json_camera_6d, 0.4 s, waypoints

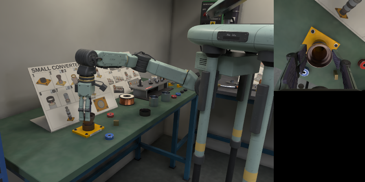R -218 100 949, -6 96 28, 5 -28 96, 59. Base. Camera 449, 3 -96 -28
{"arm": {"position": [-0.218, 0.100, 0.949], "rotation": [-0.997, -0.074, 0.035, 0.054, -0.280, 0.958], "gripper": 0.059}, "base": [0.000, 0.000, 0.000]}

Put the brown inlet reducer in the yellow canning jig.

{"arm": {"position": [-0.218, 0.100, 0.949], "rotation": [-0.997, -0.073, 0.034, 0.053, -0.279, 0.959], "gripper": 0.074}, "base": [0.000, 0.000, 0.000]}
